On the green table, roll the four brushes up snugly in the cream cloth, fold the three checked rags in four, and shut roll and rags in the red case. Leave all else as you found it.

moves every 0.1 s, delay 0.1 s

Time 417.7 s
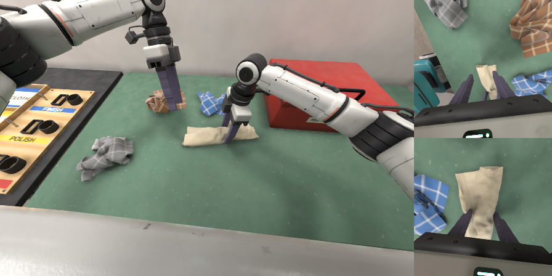C554 R519616337486599499511500401063e586557291 L475585344514592464511534593058e421526308 E506554

R500500500500500500497
R500500500500500500496
hold
R500500500500500500497
hold
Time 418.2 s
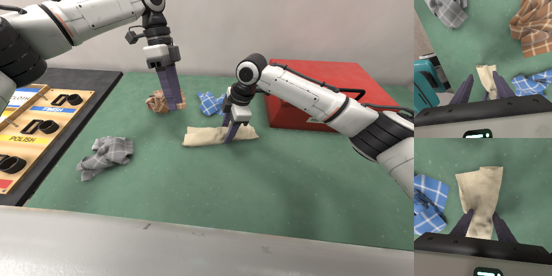C554 R519616337486599499511500401056e586557291 L475585344514592464511534593058e421526308 E506554

R500500500500500500497
hold
R500500500500500500497
hold
R500500500500500500497
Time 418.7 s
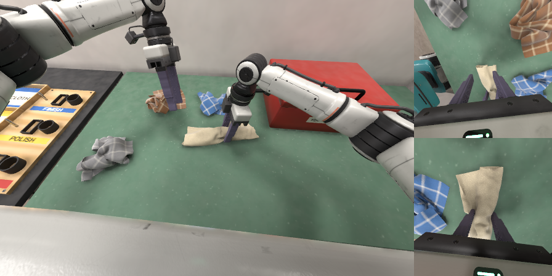C554 R519616337486599499511500401050e586557291 L475585344514592464511534593058e421526308 E506554

hold
R500500500500500500497
hold
R500501500500500500497
hold
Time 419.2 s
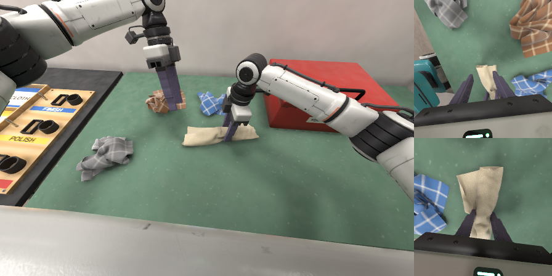C554 R519616337486599499511500401042e586557291 L475585344514592464511534593058e421526308 E506554

R500500500500500500497
hold
R500500500500500500497
hold
R500500500500500500497
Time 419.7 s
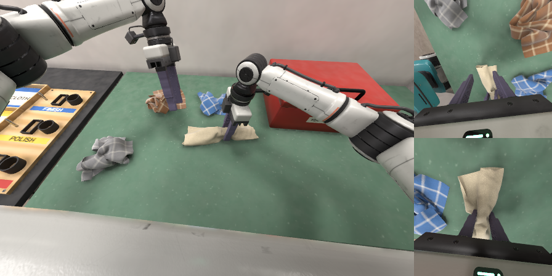C554 R518616337486599499511500401036e586557291 L475585344514592464511534593058e421526308 E506554

hold
R500500500500500500497
hold
hold
hold
